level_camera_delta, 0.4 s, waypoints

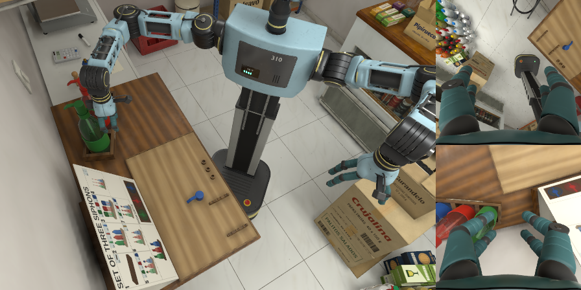R -330 848 623, -4 100 -1, 24 0 -97, 43, tips 18 -30 131, 19 29 131, -19 30 131, -19 -30 131. L 405 661 314, 0 100 0, -94 0 35, 112, tips 19 66 131, 19 -66 131, -19 -66 131, -19 66 131. Base. Camera 1165, 5 84 54, 100 -7 0

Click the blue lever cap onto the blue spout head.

R638582431501483497501i500500500m500500500r500500500 L501500500 B500500500
